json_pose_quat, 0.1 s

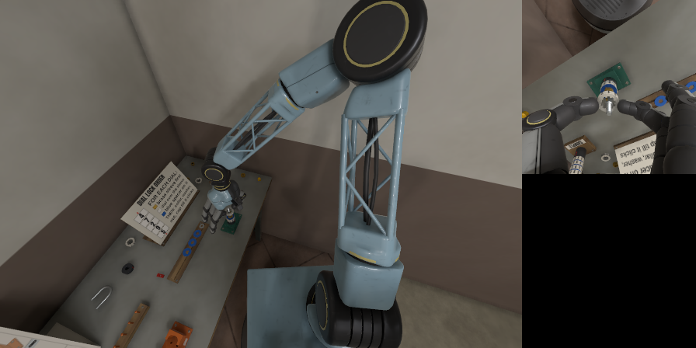R 425 315 106, -1 0 -100, -60 80 0, 27, tips 0 -28 158, 30 94 176, 0 23 160, -30 95 176. Base. Camera 17 200 820, 64 -3 -76, -4 -100 0
{"arm": {"position": [0.425, 0.315, 0.106], "rotation": [0.006, 0.314, -0.950, 0.000], "gripper": 0.027, "thumb": [0.000, -0.028, 0.158], "index": [0.030, 0.094, 0.176], "middle": [0.000, 0.023, 0.160], "ring": [-0.030, 0.095, 0.176]}, "base": [0.000, 0.000, 0.000]}

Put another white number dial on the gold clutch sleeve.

{"arm": {"position": [0.426, 0.315, 0.102], "gripper": 0.013, "thumb": [0.000, -0.022, 0.156], "index": [0.030, 0.095, 0.176], "middle": [0.000, 0.015, 0.157]}}
